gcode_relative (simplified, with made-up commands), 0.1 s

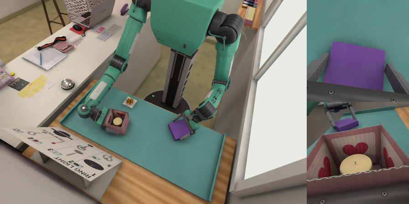R 621 -45 51, -31 91 -27, 94 33 1, 101. L 463 253 44, 43 -41 -80, -63 -77 5, 110. Base. Camera 924 301 900, -52 -26 -82, -52 85 6

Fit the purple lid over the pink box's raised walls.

T1 G91 G1 X0.0 Y0.0 Z0.0 A0.0 B0.0 C0.0 S99.9
T2 G91 G1 X-0.1 Y0.1 Z-4.7 A0.9 B-0.5 C0.0 S109.7
